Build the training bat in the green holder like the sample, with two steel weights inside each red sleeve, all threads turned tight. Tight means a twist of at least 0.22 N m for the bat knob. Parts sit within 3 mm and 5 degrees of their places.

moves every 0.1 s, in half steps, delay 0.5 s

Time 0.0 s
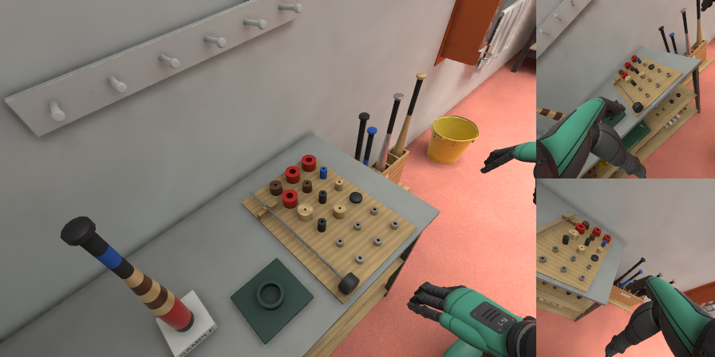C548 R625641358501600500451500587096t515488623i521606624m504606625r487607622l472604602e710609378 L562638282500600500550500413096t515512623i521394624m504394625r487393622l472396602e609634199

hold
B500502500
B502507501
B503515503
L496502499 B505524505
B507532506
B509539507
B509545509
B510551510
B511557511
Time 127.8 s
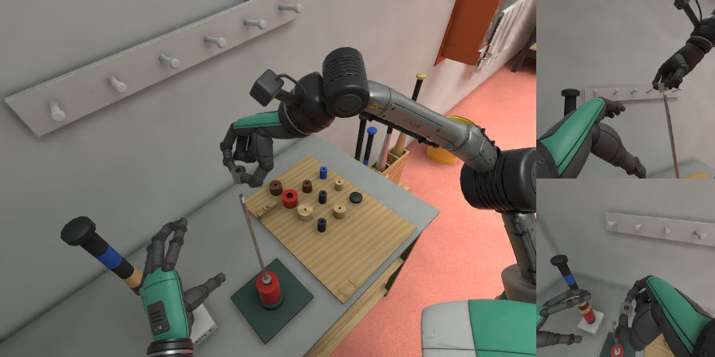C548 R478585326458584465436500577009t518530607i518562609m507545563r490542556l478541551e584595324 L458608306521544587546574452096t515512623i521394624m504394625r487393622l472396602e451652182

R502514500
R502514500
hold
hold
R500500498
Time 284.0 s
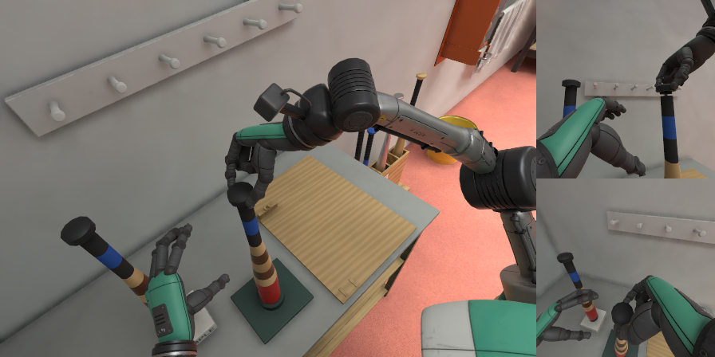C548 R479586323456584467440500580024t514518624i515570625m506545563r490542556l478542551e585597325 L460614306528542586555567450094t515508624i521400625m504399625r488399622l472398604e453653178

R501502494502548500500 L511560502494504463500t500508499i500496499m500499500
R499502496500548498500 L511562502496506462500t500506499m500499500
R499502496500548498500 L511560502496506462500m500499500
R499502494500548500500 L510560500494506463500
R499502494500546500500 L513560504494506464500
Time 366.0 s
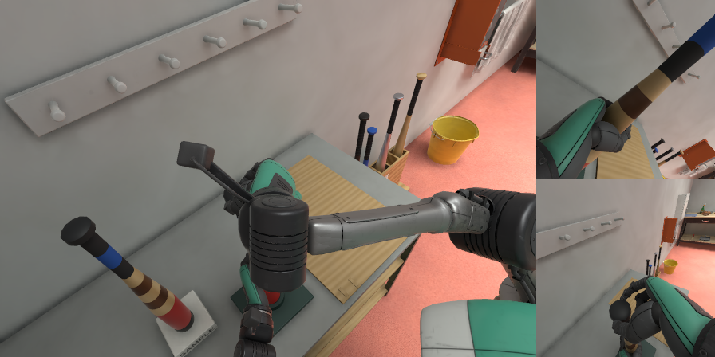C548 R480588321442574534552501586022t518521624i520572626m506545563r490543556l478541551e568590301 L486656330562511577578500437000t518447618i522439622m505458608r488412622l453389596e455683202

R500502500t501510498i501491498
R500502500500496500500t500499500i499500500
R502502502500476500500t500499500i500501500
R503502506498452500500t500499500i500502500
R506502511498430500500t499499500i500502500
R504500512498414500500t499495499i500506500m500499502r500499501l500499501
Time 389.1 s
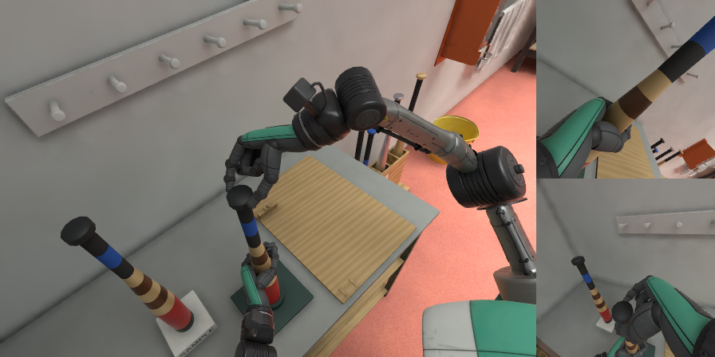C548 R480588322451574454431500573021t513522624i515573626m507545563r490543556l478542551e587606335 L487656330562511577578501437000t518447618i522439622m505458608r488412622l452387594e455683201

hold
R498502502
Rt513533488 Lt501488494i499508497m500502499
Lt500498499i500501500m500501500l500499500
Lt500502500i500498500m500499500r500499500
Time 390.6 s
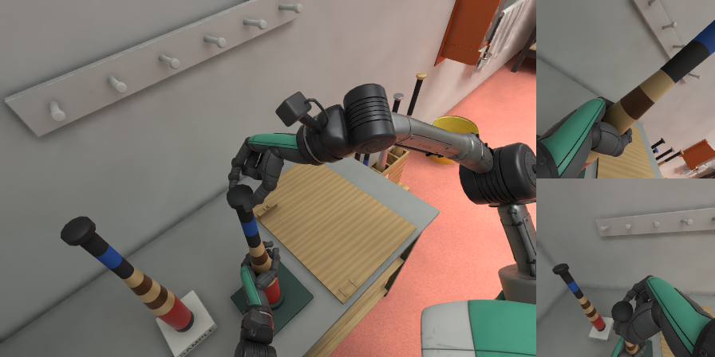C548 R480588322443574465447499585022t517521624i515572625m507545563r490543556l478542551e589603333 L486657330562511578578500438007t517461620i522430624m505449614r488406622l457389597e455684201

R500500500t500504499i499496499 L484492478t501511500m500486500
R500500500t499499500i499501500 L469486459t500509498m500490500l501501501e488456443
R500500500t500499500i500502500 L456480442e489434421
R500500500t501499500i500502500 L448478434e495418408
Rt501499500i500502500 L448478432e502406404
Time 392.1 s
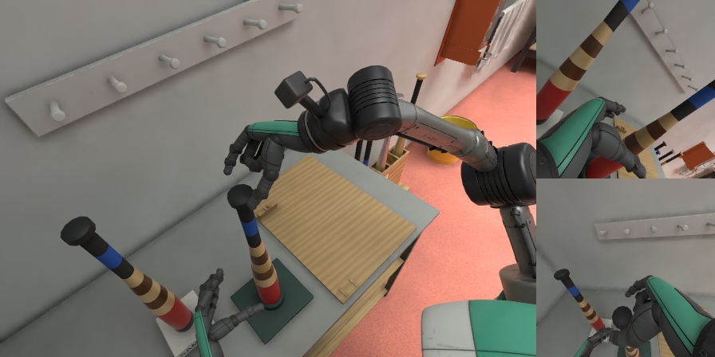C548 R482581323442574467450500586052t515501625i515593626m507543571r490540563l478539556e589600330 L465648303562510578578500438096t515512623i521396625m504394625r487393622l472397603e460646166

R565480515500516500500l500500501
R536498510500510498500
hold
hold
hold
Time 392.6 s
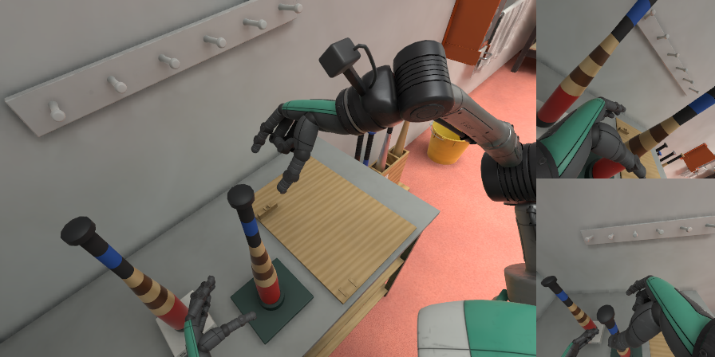C548 R497576329438574474461500592055t515499625i515594626m507543574r490540566l479539559e600598330 L463647300562511578578500438096t515512623i521396625m504394625r487393622l472397603e461644164

hold
hold
R502498500
L502500500
R502498500
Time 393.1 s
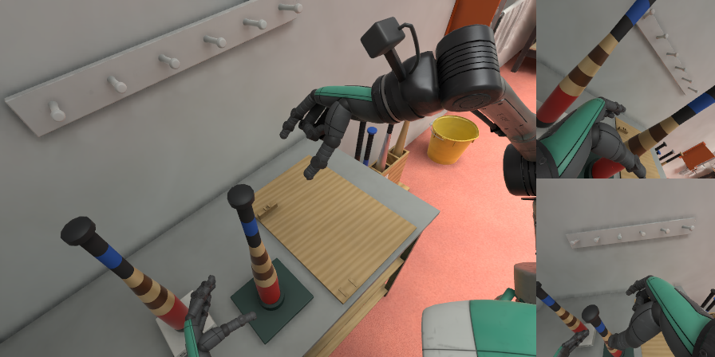C548 R503575331437574478467500594055t515499625i515594626m507543574r490541566l479539559e603598331 L463647300562511578578500438096t515512623i521396625m504394625r487393622l472397603e461645164

hold
hold
hold
hold
hold
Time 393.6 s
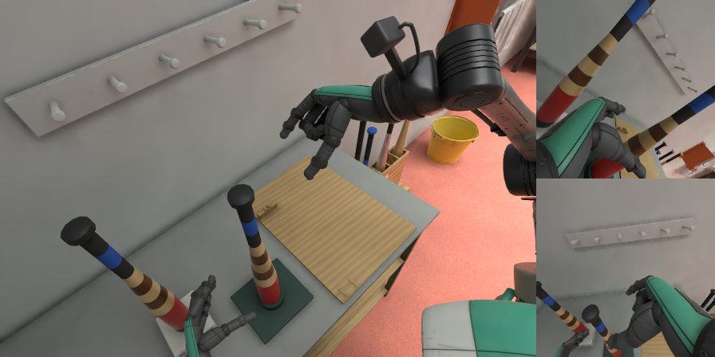C548 R503574330437574478467500594055t515499625i515594626m507543574r490541566l479539559e603598331 L463647300562511578578500438096t515512623i521396625m504394625r487393622l472397603e461645164

hold
hold
hold
hold
hold
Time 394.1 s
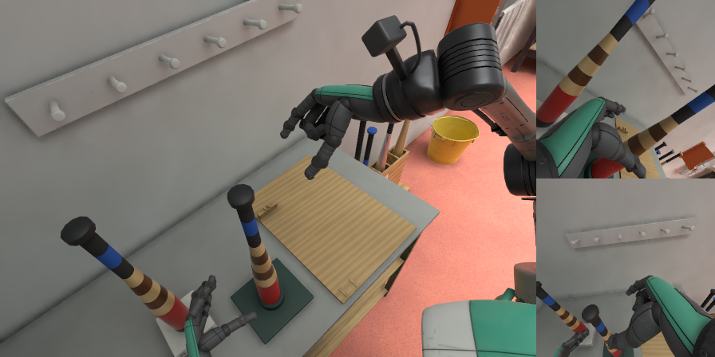C548 R503574330437574478467500594055t515499625i515594626m506543574r490541566l479539559e603598331 L463647300562511578578500438096t515512623i521396625m504394625r487393622l472397603e461645164

hold
hold
hold
hold
hold
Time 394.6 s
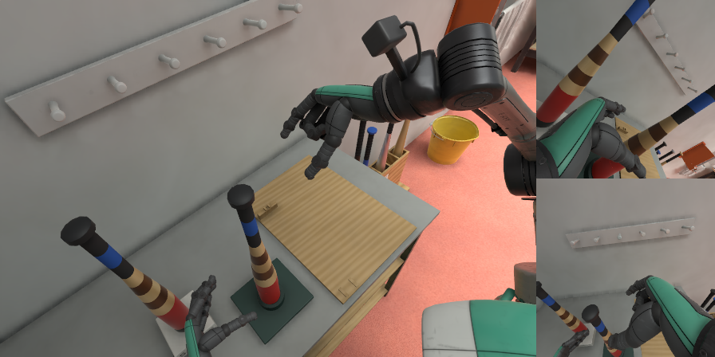C548 R503574330437574478467500594055t515499625i515594626m506543574r490541566l479539559e603598331 L463647300562511578578500438096t515512623i521396625m504394625r487393622l472397603e461645164

done
